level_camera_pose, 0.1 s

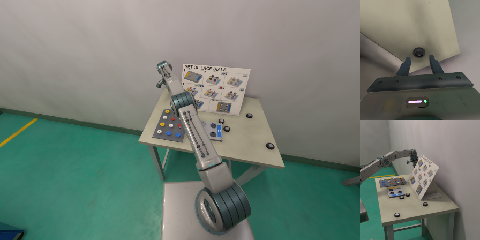R -50 543 794, 23 94 26, -76 0 65, 50. Base. Camera 582, 0 74 67, 100 0 0
R488636449523594526424500565050 B500500500

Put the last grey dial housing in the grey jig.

hold
